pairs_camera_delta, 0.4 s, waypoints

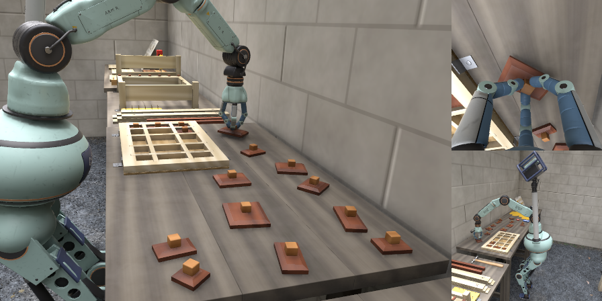R 27 -89 1385, -4 95 31, 87 18 -45, 14, tips 0 -13 143, 14 6 144, -15 6 144. Base. Camera 388, 4 -95 -32

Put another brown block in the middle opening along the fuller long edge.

position x=+2 y=-48 z=-16 grip=-14 thumb thumb_x=+0 thumb_y=+15 thumb_z=-9 index index_x=-26 index_y=-10 index_z=-17 middle middle_x=+25 middle_y=-11 middle_z=-16 | base forward=+0 left=+0 turn_left=+0.0
